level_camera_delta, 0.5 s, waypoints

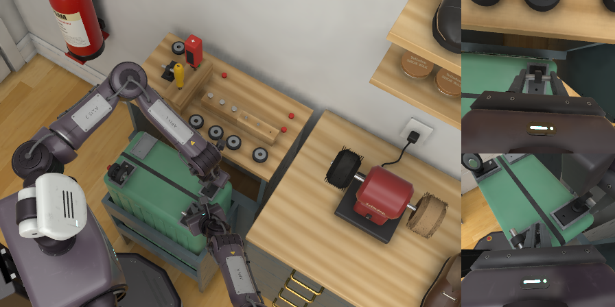R -56 1639 551, -33 70 63, 88 0 47, 8. L 3 1625 648, 15 96 24, 85 0 -53, 49. Base. Camera 2448, 3 91 41, 100 -3 0

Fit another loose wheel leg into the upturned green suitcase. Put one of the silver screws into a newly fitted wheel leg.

R499505500500500500512 L500501500500500500514
